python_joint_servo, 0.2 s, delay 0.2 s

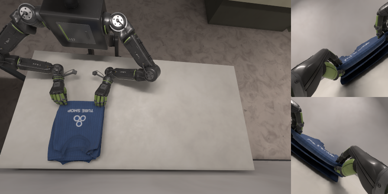R joints 55 50 -112 128 -55 -78 110, 425 -111 862, 77 20 -61, 59 16 79, 6, tips 16 33 125, 22 54 126, 4 54 126, -13 48 122, -28 49 109. L joints 64 42 -123 128 -50 -88 112, 422 93 863, 77 -18 -61, -59 15 -79, 7, tips 16 -31 125, 22 -54 126, 4 -53 126, -13 -49 122, -28 -49 109. Torso joints 385. Base. Camera 644 323 1740, -31 9 -95, -3 99 10
right.servo_j([0.964, 0.877, -1.958, 2.233, -0.957, -1.355, 1.925])
right.gripper.move(0.006)
right.move_thumb(0.016, 0.033, 0.125)
right.move_index(0.022, 0.054, 0.126)
right.move_middle(0.004, 0.054, 0.126)
right.move_ring(-0.013, 0.048, 0.122)
right.move_little(-0.028, 0.049, 0.109)
left.servo_j([1.124, 0.739, -2.150, 2.236, -0.867, -1.545, 1.951])
left.gripper.move(0.007)
left.move_thumb(0.016, -0.031, 0.125)
left.move_index(0.022, -0.054, 0.126)
left.move_middle(0.004, -0.053, 0.126)
left.move_ring(-0.013, -0.049, 0.122)
left.move_little(-0.028, -0.049, 0.109)
torso.move(0.385)
base.move(0.000, 0.000, 0.000)

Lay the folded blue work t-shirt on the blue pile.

right.servo_j([0.961, 0.888, -1.959, 2.258, -0.938, -1.355, 1.910])
right.gripper.move(0.000)
right.move_thumb(0.015, 0.036, 0.123)
right.move_index(0.021, 0.051, 0.125)
right.move_middle(0.004, 0.053, 0.125)
right.move_ring(-0.012, 0.048, 0.122)
right.move_little(-0.028, 0.050, 0.109)
left.servo_j([1.117, 0.732, -2.166, 2.273, -0.860, -1.578, 1.926])
left.gripper.move(0.000)
left.move_thumb(0.015, -0.036, 0.124)
left.move_index(0.021, -0.051, 0.125)
left.move_middle(0.004, -0.052, 0.125)
left.move_ring(-0.012, -0.048, 0.122)
